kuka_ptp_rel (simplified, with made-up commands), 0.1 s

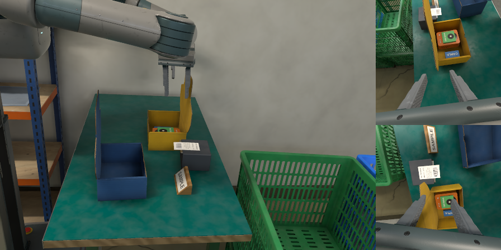R joints 82 17 -92 100 -103 83 14, 581 17 268, 8 6 -100, -94 35 -5, 67. L joints 80 53 -98 71 121 -68 -86, 661 364 230, -4 -50 -87, -100 7 1, 60. Torso joints 899. Base. Camera 358 -1138 695, 21 88 -43, 98 -19 9

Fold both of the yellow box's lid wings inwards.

R: PTP_REL {A1 0.47, A2 0.09, A3 0.03, A4 -1.38, A5 1.56, A6 0.67, A7 -5.09}
